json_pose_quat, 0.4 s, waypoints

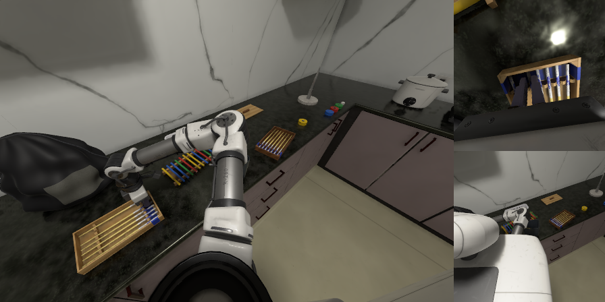R 632 229 901, 0 0 -100, -89 -46 0, 10. Base. Head -14 43. Camera 251 -20 1477, 71 -17 -68, -24 -97 0
{"arm": {"position": [0.632, 0.229, 0.901], "rotation": [0.000, 0.855, -0.519, 0.001], "gripper": 0.010}, "base": [0.000, 0.000, 0.000], "head": [-0.239, 0.749]}

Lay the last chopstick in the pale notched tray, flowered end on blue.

{"arm": {"position": [0.636, 0.205, 0.981], "rotation": [-0.001, 0.916, -0.402, 0.002], "gripper": 0.014}}
